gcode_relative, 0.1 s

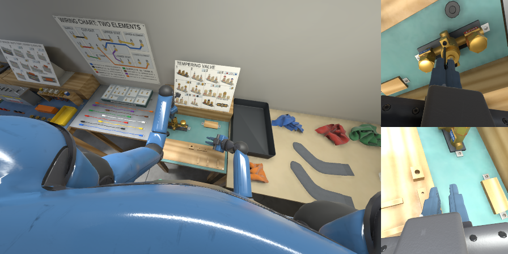R 443 -40 130, 36 69 -63, 93 -17 34, 18. L 549 227 175, 0 0 -100, 59 81 0, 4. Base. Head 11 60. Camera 95 12 882, 49 9 -87, 19 -98 0

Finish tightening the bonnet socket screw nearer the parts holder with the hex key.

T2 G91 G1 X-1.4 Y0.6 Z-4.9 A0.0 B0.0 C1.0 S0.5
